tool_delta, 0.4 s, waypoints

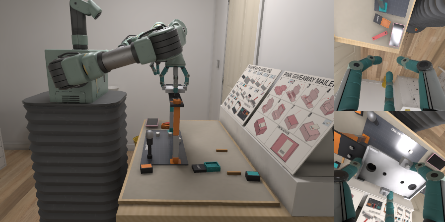R 37 161 1033, 0 100 0, -2 0 100, 105, tips 0 -73 146, 46 29 147, -46 29 147. L -44 132 1404, 0 100 0, -74 0 -67, 40, tips 0 28 146, 24 -14 146, -24 -14 146. Base. Camera 455, 0 25 97, 100 -1 0

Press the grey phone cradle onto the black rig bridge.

R500499504500500500485t500517502i478489497m523489496 L500500500500500500501t500499500i500499500m499500500 B500500500
